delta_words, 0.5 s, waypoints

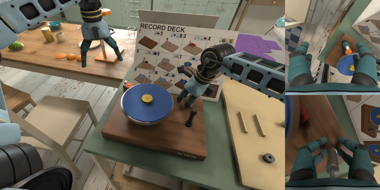R 176 423 379, -15 98 14, 68 0 73, 25, tips 19 -20 131, 19 21 131, -19 20 131, -19 -21 131. L -151 279 460, 0 100 0, 95 0 31, 112, tips 19 66 131, 19 -66 131, -19 -66 131, -19 66 131. Base. Camera 490, 0 72 70, 100 0 0

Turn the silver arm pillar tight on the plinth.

R close 19t500509498i500487497m500487496r500512497 L right 0 tipaway 0i500500500m500500500 B500500500
